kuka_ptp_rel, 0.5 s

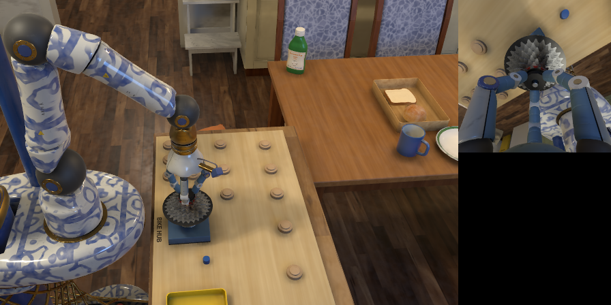R joints 15 -3 12 132 1 51 154, 350 -11 149, -1 0 -100, -92 -39 1, 28, tips 0 -21 145, 19 11 146, -19 11 146. Torso joints 528. Base. Camera 353 -826 995, 9 75 -66, 99 -11 1

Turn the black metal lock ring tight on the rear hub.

PTP_REL {A1 0.12, A2 0.06, A3 0.36, A4 -0.10, A5 -0.18, A6 0.27, A7 8.46}
GRIP(33.4)
SET_thumb({thumb_x 0.0, thumb_y -24.8, thumb_z 11.4})
SET_index({index_x 30.8, index_y 16.0, index_z 18.9})
SET_middle({middle_x -30.5, middle_y 18.2, middle_z 18.8})
